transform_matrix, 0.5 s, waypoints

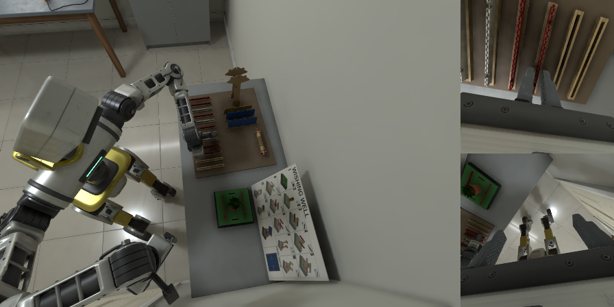R 450 -143 449, 0 0 -100, -10 -100 0, 110. L 299 324 37, 12 9 -99, 59 -81 0, 13. Base. Camera 584 -62 1123, -13 38 -92, 91 42 4
right matrix: 0.995 -0.095 0.003 0.450 -0.095 -0.995 -0.004 -0.143 0.003 0.004 -1.000 0.449; gripper: 0.110
left matrix: 0.800 0.587 0.123 0.299 0.580 -0.809 0.094 0.324 0.155 -0.004 -0.988 0.037; gripper: 0.013
base: 0.000 0.000 0.000

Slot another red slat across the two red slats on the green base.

right matrix: 0.996 -0.089 -0.002 0.450 -0.089 -0.996 -0.003 -0.143 -0.002 0.003 -1.000 0.449
left matrix: 0.795 0.593 0.131 0.299 0.586 -0.805 0.086 0.323 0.157 0.009 -0.988 0.038; gripper: 0.001
